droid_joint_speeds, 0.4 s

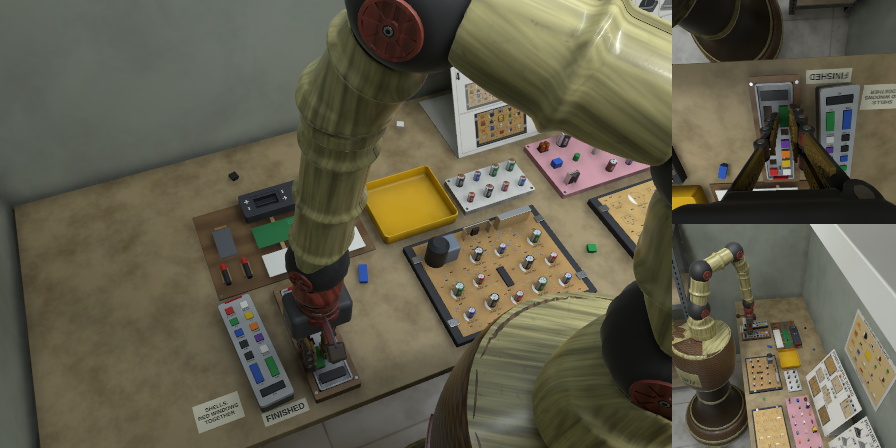R joints 19 15 57 101 1 6 36, 390 -120 42, 1 0 -100, 83 55 1, 15. Torso joints 270. Base. Camera 290 287 957, 11 -59 -80, -98 -21 2

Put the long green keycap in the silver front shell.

[0.00, 0.02, 0.00, -0.01, 0.01, -0.01, -0.01, 0.91, 0.000, 0.000, 0.000, 0.000]
